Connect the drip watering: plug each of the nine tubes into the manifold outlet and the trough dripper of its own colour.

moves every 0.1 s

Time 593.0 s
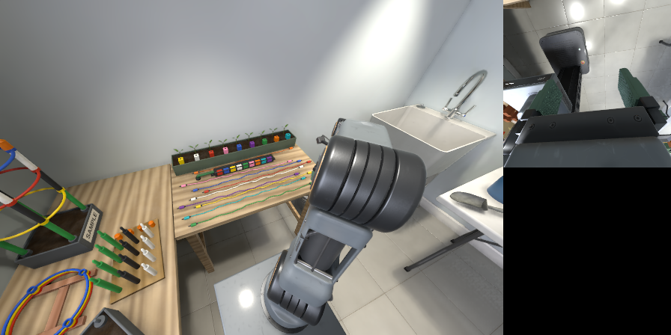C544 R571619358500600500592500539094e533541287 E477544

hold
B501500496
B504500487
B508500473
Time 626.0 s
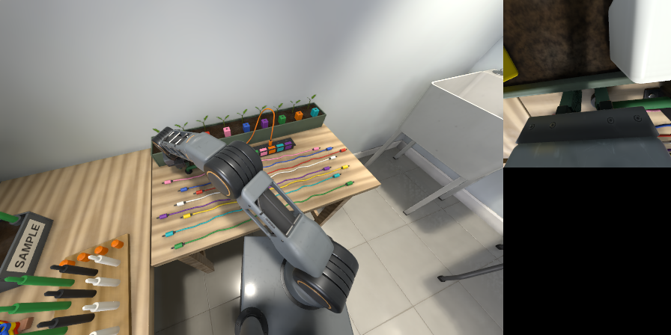C553 R425651368492597524595500532023e491575305 E501553

R482497480500509500500
R480498479500509500500
R479499479500508500500
R479500479500508500500
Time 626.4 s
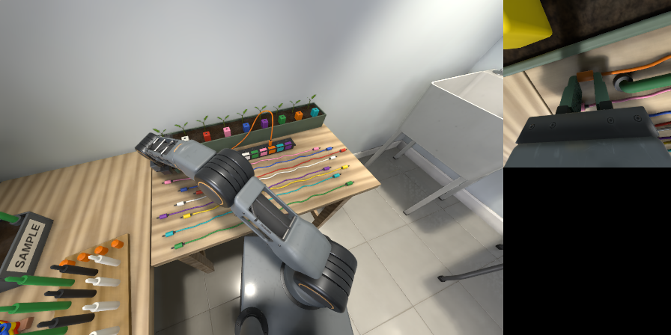C553 R417650359495597525598500520023e486578301 E501553

R480500479500509500500
R480501479500509500500
R481502480500509500500
R484503483500508500500
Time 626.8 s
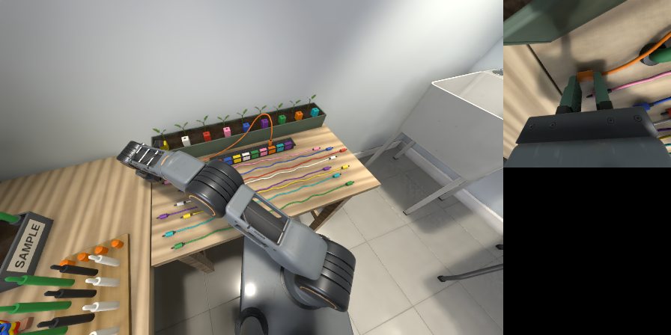C553 R408651351499597526600499507023e481583298 E501553

R488504488500507501500
R492506491500506501500
R496504496500504500500
R498503498
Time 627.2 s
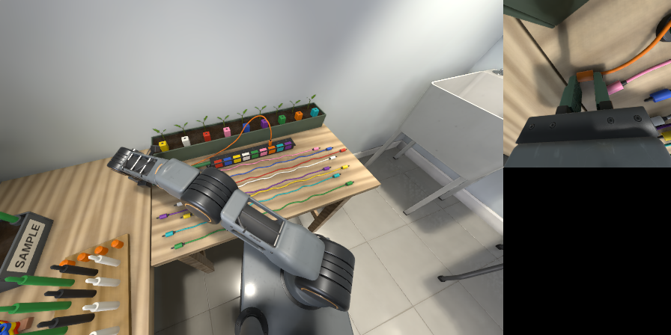C553 R405652347501596527600500499023e478587296 E501553

hold
hold
R500503500499500501517
hold
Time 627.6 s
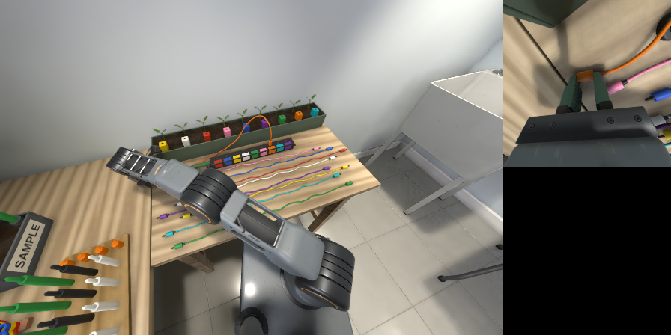C553 R404652347501596526600500498023e478587296 E501553

hold
hold
hold
R500503500
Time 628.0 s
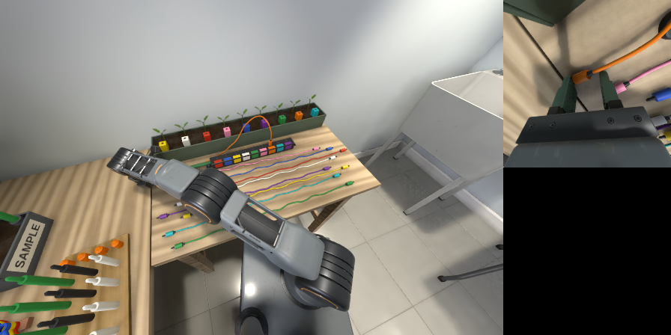C553 R404652347500597526600500498040e478587296 E501553

R500500500
R501494500
R500488501500500500492
R500487501499501500500
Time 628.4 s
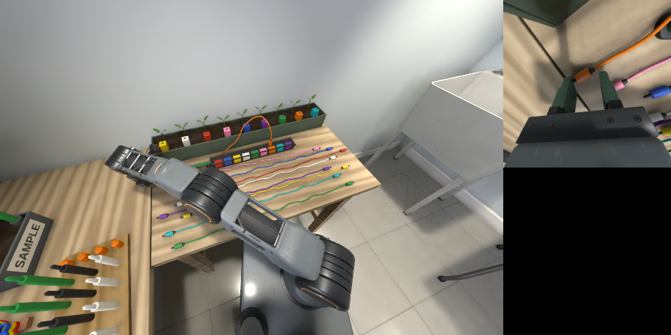C553 R404649347500597526600500498040e478586296 E501553

R499491500498502502500
R499493500495506505500
R499491500492511508500
R499489500490513510500
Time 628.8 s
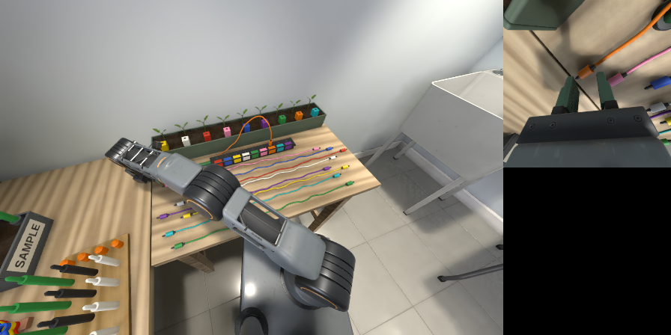C553 R404646347496598519599506489032e480585297 E501553

R498488500490513510500
R498488500490513510500
R499489501490513510500
R499488500490513511500
